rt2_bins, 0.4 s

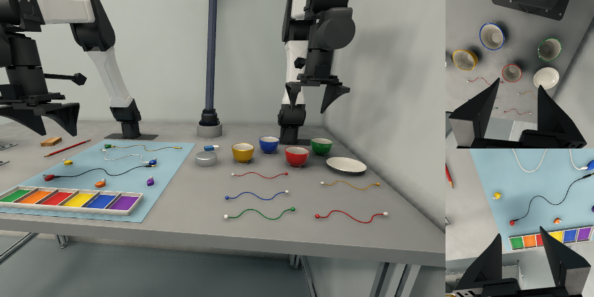R 397 -295 116, 1 0 -100, -3 100 0, 75. L 238 308 151, -2 -1 -100, 0 100 -1, 75. Camera 872 152 263, -93 -11 -34, -11 99 0

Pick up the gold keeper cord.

0 126 135 130 133 120 132 0 134 133 127 128 129 134 58
